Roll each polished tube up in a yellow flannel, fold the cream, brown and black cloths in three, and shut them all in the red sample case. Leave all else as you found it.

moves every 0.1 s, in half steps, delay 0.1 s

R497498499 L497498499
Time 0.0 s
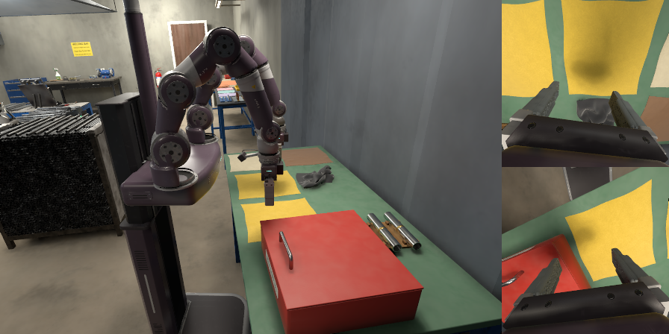C524 R507618457501600500505500600094e476499449 L521619543501600500506500600094e487502538

B503497503
B511488510
B521477520
R505502491 B531468529
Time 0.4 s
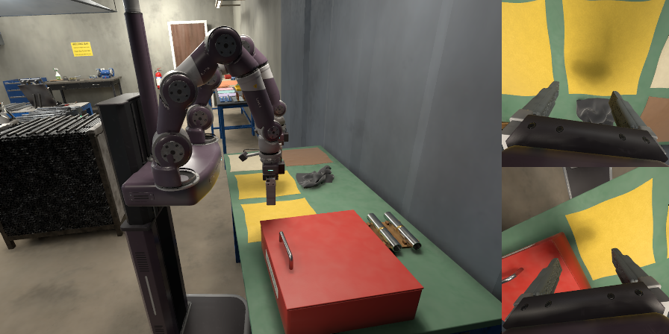C524 R509618457501600499503501600094e478499447 L522619543501600499504501600094e488502536

B538462534
B541458537
B541458538
B537462535
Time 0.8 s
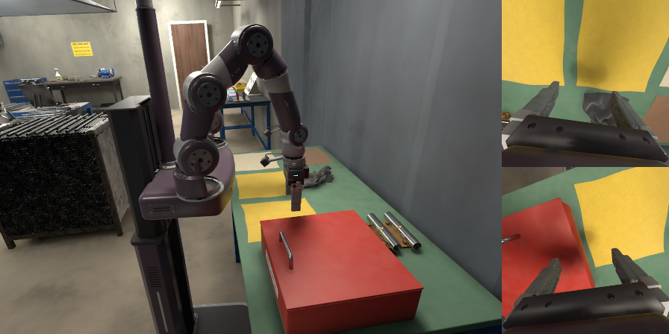C524 R528619447500600500493500600094e495499437 L532619534501600500494500600094e497502526

B530469528
B520479519
B510490509
hold
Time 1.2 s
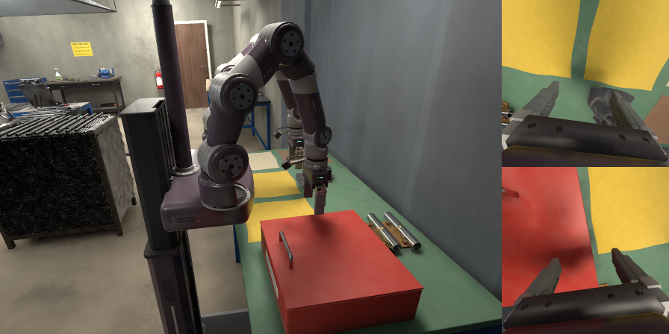C524 R542619442500600500486500599094e511499429 L539619529500600500486500599094e505502519

hold
hold
hold
hold
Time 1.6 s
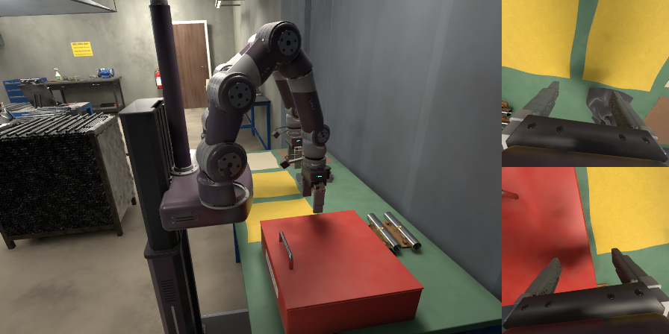C524 R540618444501600500486500599094e512499429 L538619531501600500486500599094e506502518

hold
hold
hold
R520500501499486498460
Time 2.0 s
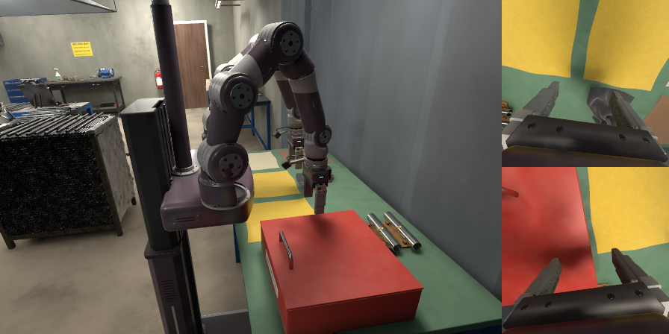C524 R541618443501600500486500599094e512499429 L539619530501600500486500599094e506502518

R546502501499470496460
R558502500499462496460
R558500500499462496483
R555500502498464494500
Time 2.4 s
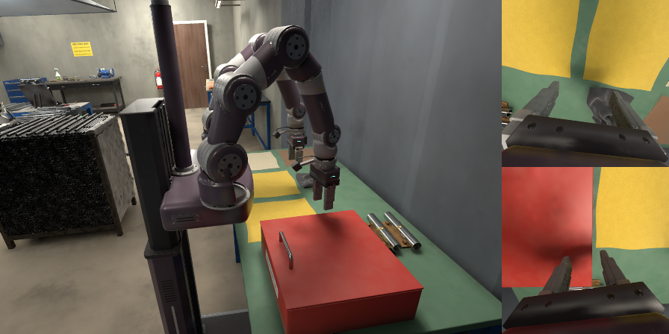C524 R550619443502600499466502594054e516501429 L539619530501600500486500599094e506502518

R553500503498464494500
R555502502498464494500 L497498499
R557502503498464494500
R557500503498462494500
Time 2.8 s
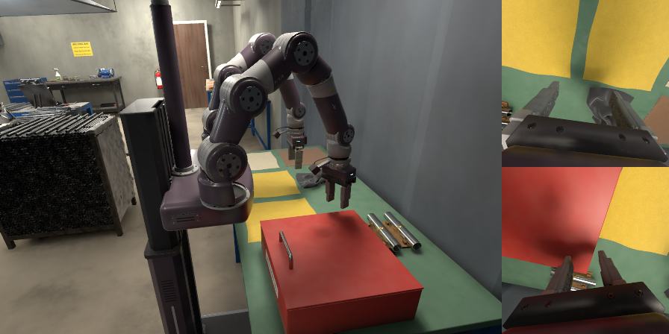C524 R562619444506600499443504582048e521505430 L539619530501600500486500599094e506502518

R556500501499462496500
R555500502500464496500
R555500504500464494500
R555500504498464494500
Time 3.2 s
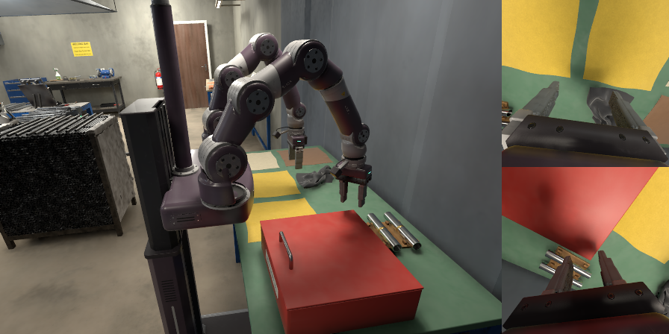C524 R575620445508600499423507563048e527509430 L539619530501600500486500599094e506502518

R555500504498464494500
R555502504500464494500
R555502502500464494500
R555500502498464494500
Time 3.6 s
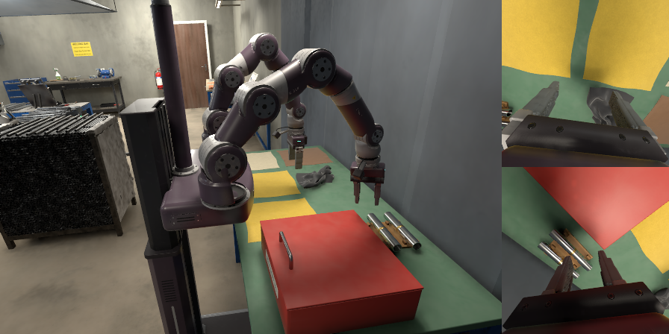C524 R587620446512599501409510540048e532514430 L539619530501600500486500599094e506502518

R555502502498464494500
R551508503498470494500
R545514506498478494500
R542516507498482494500
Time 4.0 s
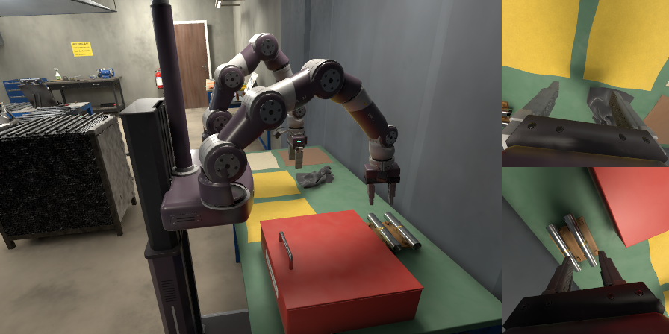C524 R598622446514599502402513517048e538520430 L539619530501600500486500599094e506502518

R541518505499482496500
R541520505499482496500
R541520505500482494500
R538532504500486496500
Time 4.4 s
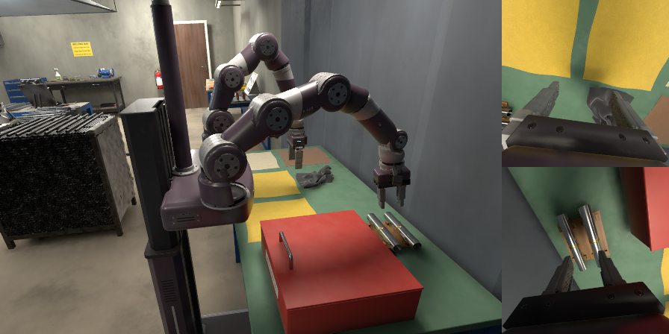C524 R607626448516599502401516504048e543529431 L539619530501600500486500599094e506502518

R536544505499490498500
R534552504499492498500
R529550503499494498500
R518530501499496498500
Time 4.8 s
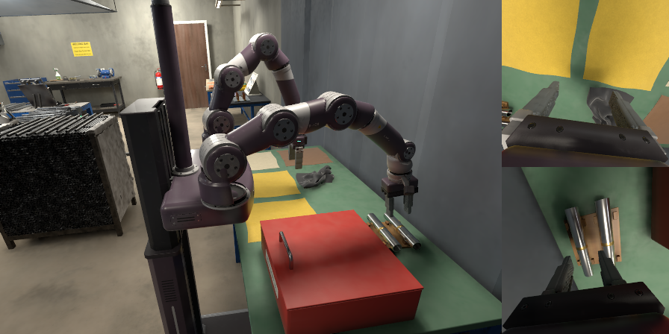C524 R615635449516599503401516496048e548541431 L539619530501600500486500599094e506502518

R504510500
hold
hold
hold
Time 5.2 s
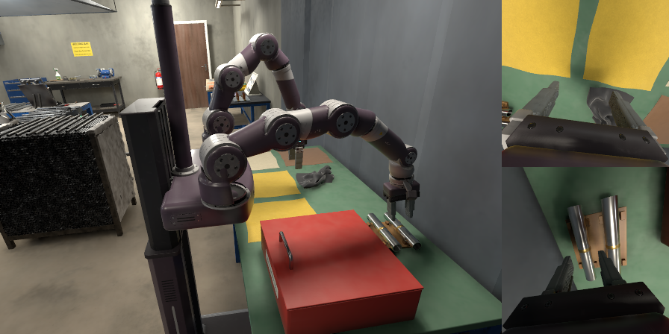C524 R617638449517599502402517494048e549546432 L539619530501600500486500599094e506502518

hold
hold
R497496499
hold
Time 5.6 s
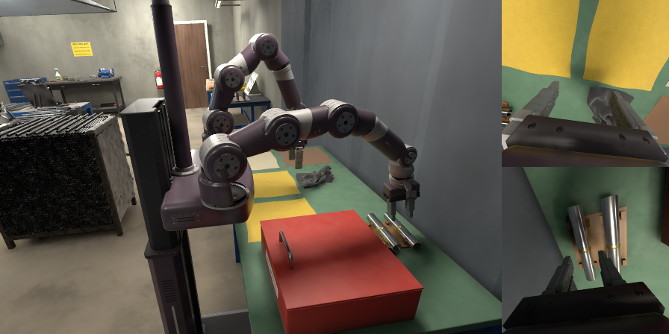C524 R617638449517599502402517494048e549546432 L539619530501600500486500599094e506502518

hold
hold
R504516499
R507532497500498500500
R507542497500496500500
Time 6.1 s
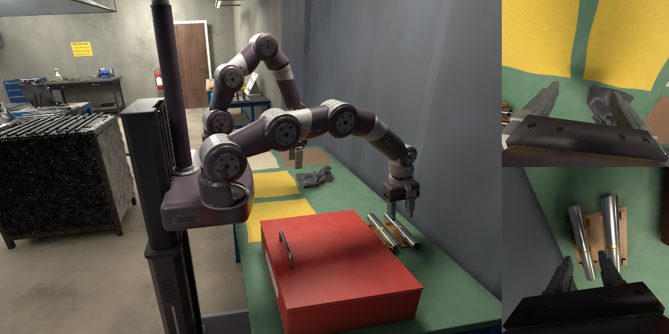C524 R617639449517599502402517495048e549547432 L539619530501600500486500599094e506502518

R508538499
R506534498
R504528499
R502528499
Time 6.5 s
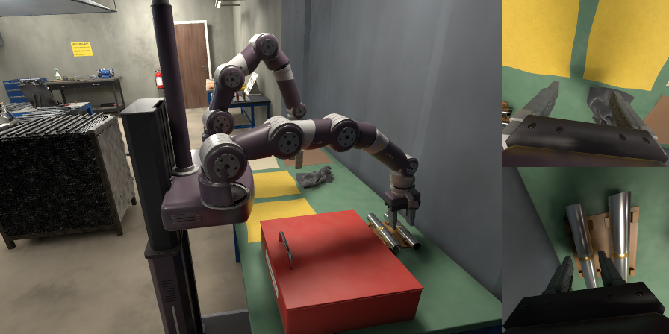C524 R619647449516599503402517493048e551557431 L539619530501600500486500599094e506502518

R502526499
R499516498
hold
hold
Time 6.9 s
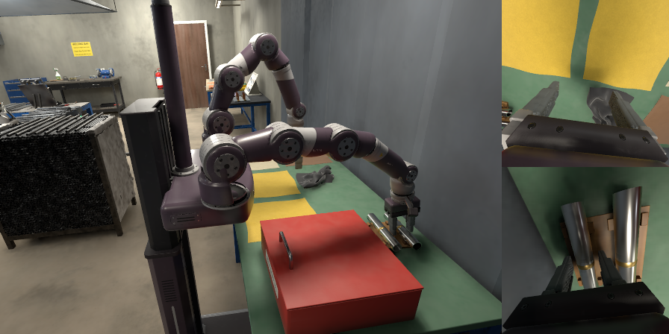C524 R620653449516599503402517493048e551563431 L539619530501600500486500599094e506502518

R497498499499500498493
hold
R497498499500500500493
hold
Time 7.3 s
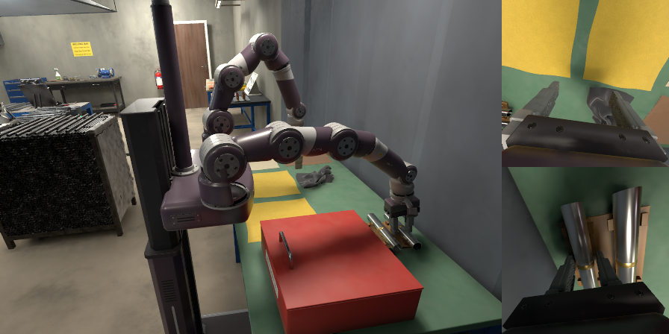C524 R620653449517598502402518493041e551562432 L539619530501600500486500599094e506502518

R497498499500500500493
hold
R497498499500500500493
hold
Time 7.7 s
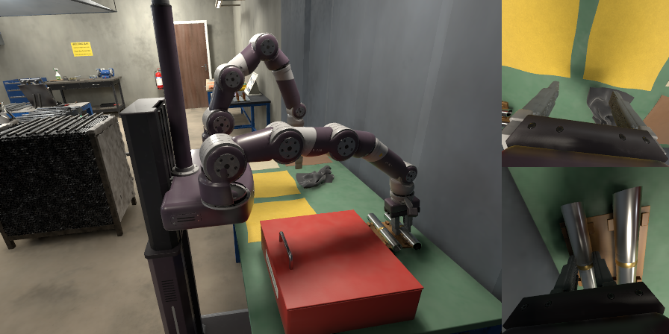C524 R620653449517599502402517493031e551563432 L539619530501600500486500599094e506502518

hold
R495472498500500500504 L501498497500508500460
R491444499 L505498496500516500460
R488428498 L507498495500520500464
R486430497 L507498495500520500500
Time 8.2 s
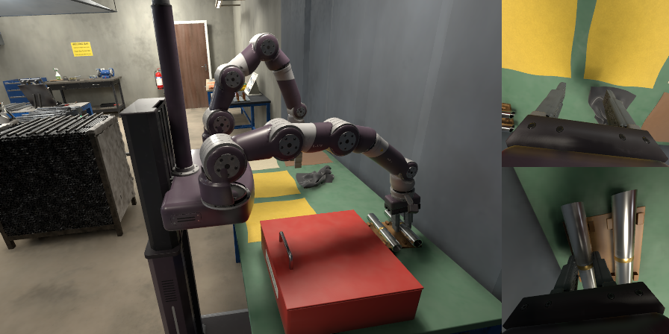C524 R620648449517598502402517493030e551557432 L539619530500600500492500600055e506502518

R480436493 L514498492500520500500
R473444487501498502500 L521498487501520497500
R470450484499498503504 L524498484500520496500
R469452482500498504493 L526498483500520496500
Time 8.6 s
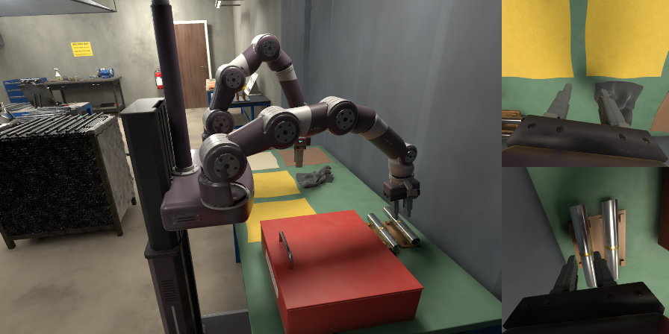C524 R616635448517598503402517492025e548542431 L543619528501600500507500600050e508503517

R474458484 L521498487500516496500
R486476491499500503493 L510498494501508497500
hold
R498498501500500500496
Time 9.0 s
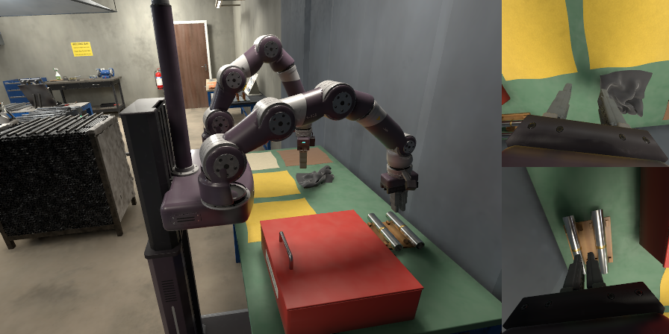C524 R611627445516599502402516491012e545533429 L547619526503600501518499598050e509503516

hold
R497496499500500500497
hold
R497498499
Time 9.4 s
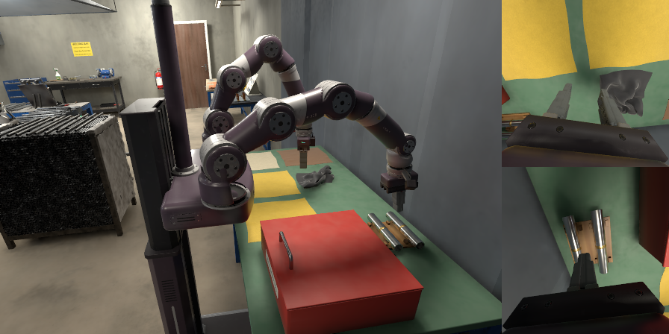C524 R611627445515599502402516491000e545533429 L547619526503600501518499598050e509503516

R497498499500500500540
R505508502500500500540
R514522507499500498540
R519534510501500497514
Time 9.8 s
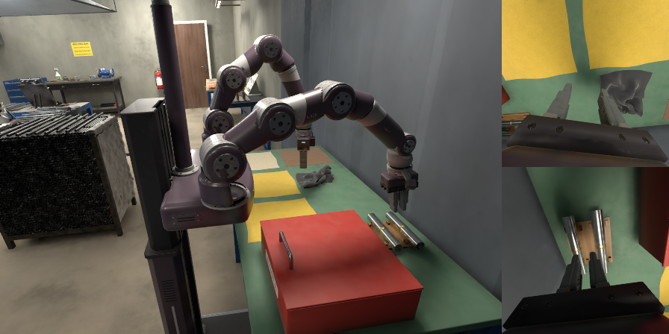C524 R612628445515599502402515491034e546534429 L547619526503600501517499598050e509503516

R522536511
R523536510
R523536510
R518538508500500496500
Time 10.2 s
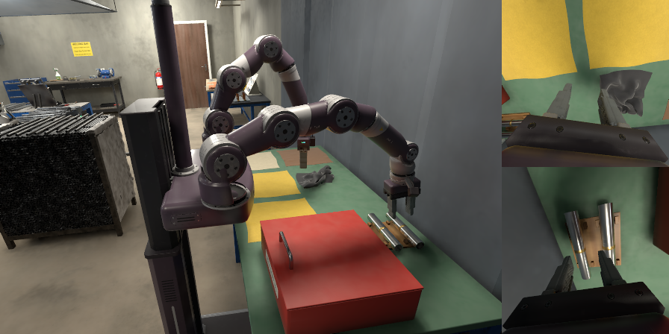C524 R617635447516599502402516492048e549544431 L547619526503600501517499598050e509503516

R515538505
R510540503499500498500
R510540503
R507534501
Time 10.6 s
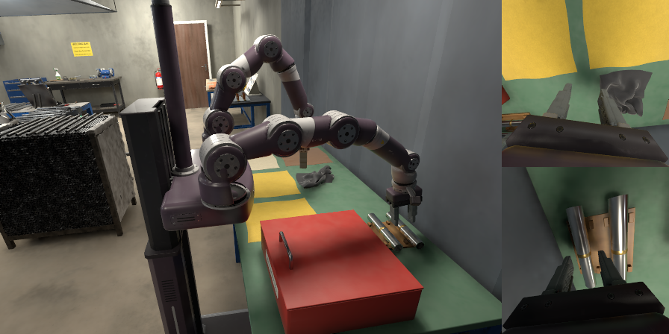C524 R620644449517599502402517491048e551555432 L547619526503600501517499598050e509503516

R504526500
R502520499
R500520500
R500520500
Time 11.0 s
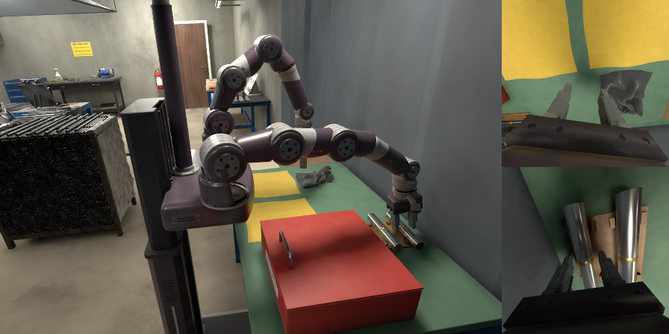C524 R622650449517599502402517491048e551564432 L547619526503600501517499598050e509503516

R502518499
R500514500
hold
hold
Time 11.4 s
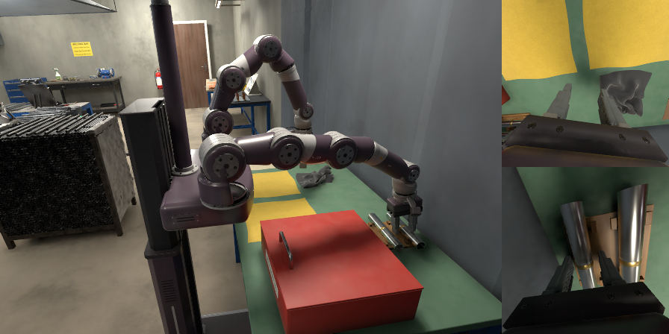C524 R623653449517598502402517491047e551569432 L547619526503600501517499598050e509503516

R499510498502500499460
R499504498502500499460
R502502499502500499461
hold
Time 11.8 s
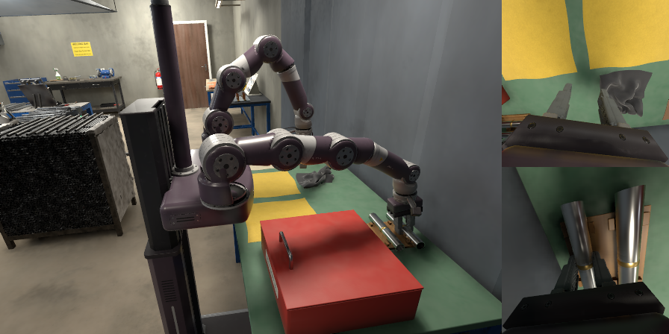C524 R623653449517599502402517491030e551569432 L547619526503600501517499598050e509504516

hold
R497502499
hold
hold
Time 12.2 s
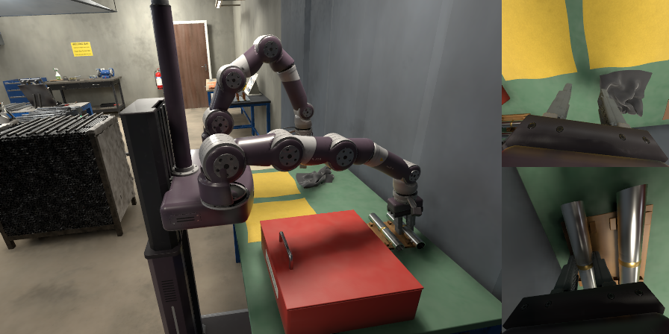C524 R623653449517599502402517492030e551570432 L547619526503600501517499598050e509503516

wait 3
R497498499
R497496499
R497492499
R497488499
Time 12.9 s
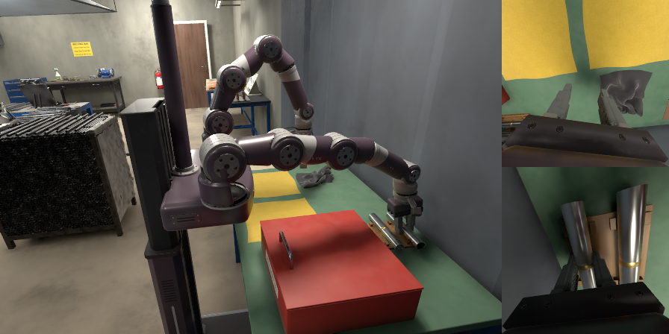C524 R623653449517599502402517492030e551569432 L547619526503600501517499598050e509503516

R495484498
R492480497
R490480497
R493478499
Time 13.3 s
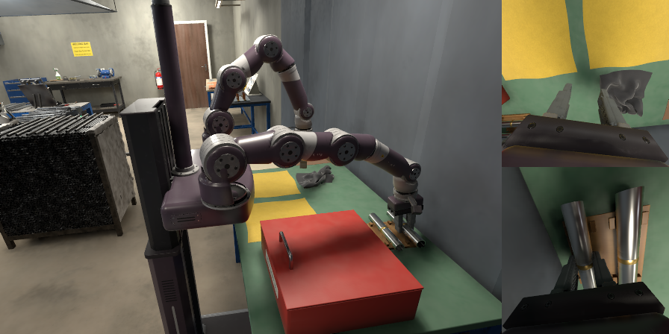C524 R622651449517599502402517492030e551565432 L547619526503600501517499598050e509503516

R493480499
R493482499
R495486498
hold
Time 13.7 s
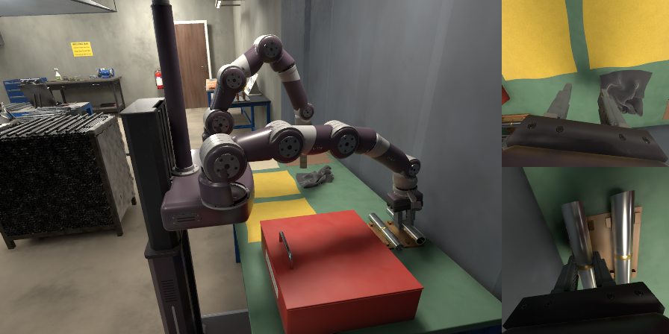C524 R622647449517599502402517492030e551560432 L547619526503600501517499598050e509503516

R497496499
hold
R497496499 L497498499500500500494
R495486498 L499498498500502500500
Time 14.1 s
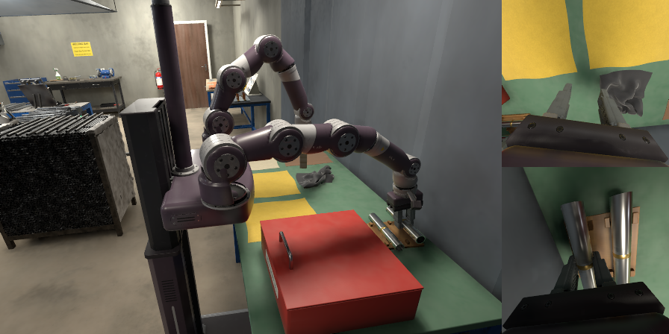C524 R621647449517599502402517491030e551560432 L547619526503600501517499598050e509503516

R490478497 L499498498501504502500
R486472497 L499498496501506502500
R485472495 L499498496499506503500
R488472496
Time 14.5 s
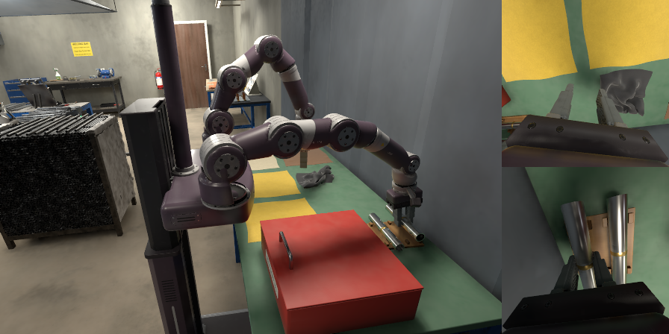C524 R620644449517598502402517491030e551555431 L547619526502600501520499598044e509503515

R488474496 L499500498501504502500
R488474496 L499500498501506502500
R487472494 L500498496499506503500
R480468488 L506498493500508500500
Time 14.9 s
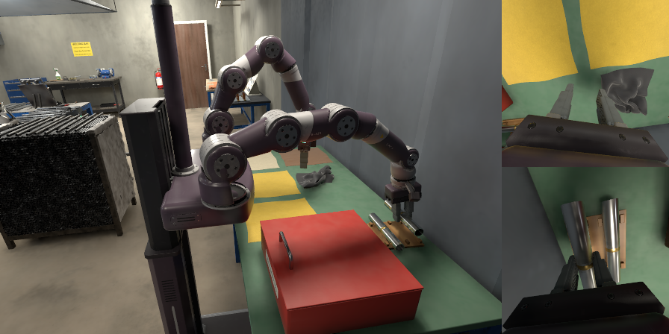C524 R618639448517598502402517491030e550548431 L547619525500600500524499597044e510504515

R476464484 L512498491501514497500
R473460481499500503500 L515498490500516496500
R472462479 L514498488500516496500
R472462479500498504500 L515498490500514496500
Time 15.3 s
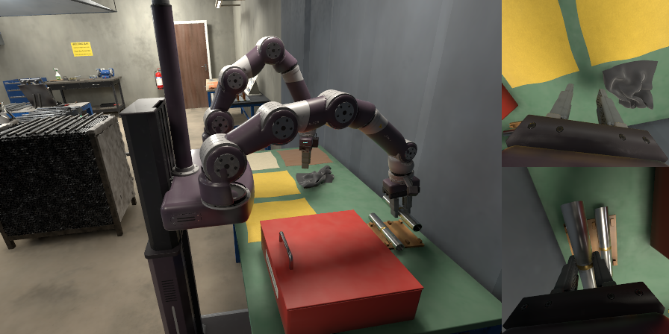C524 R614632446517599502402517491030e547538430 L550619524501600500532499595044e511504515

R472462479 L515498490500516496500
R473460481499498503500 L515498490500516496500
R472462479499500503500 L516498487500516496500
R467472472500500504500 L522498478502516495500
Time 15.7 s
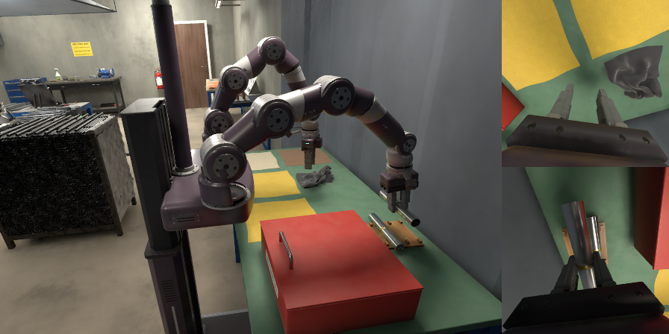C524 R609624441515599502402515490030e544529427 L554619522504600501543498590044e512505513

R464484465500498504500 L527498465503518497500
R462490464500498504500 L531498460503520497500
R462492464498500505500 L531498460502520495500
R462492464 L531498460502520495500
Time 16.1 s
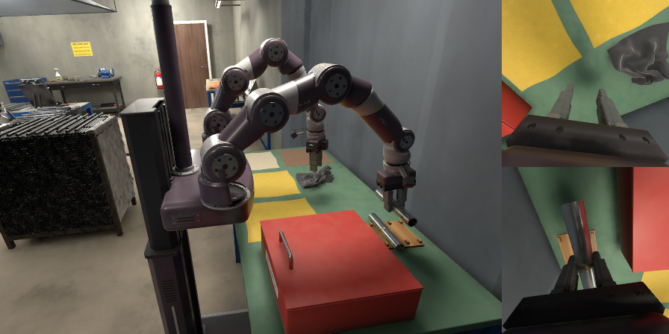C524 R602621435513599502401513489030e540522423 L559619516506600502554495584044e514506509

R462490464499498503500 L531498460502520495500
R460490464500498504500 L532498461502520495500
R460490464500498504500 L531500460500520496500
R460490464 L531498460500522496500
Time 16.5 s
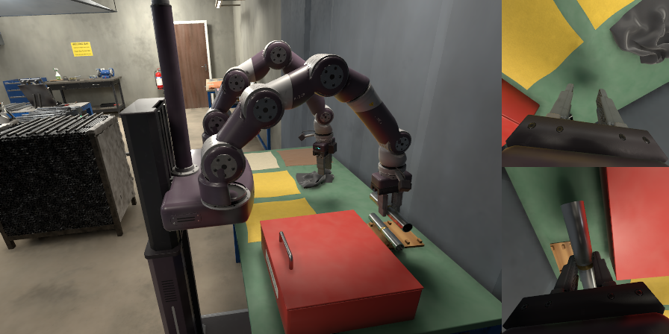C524 R594619427510599502401510489030e536516419 L567619507510599503565491575044e517508504

R462490464499498503500 L531498460503520497500
R462490464498498505500 L532498461502520495500
R460490464 L532500461502520495500
R461490466500500504500 L532498461502520495500
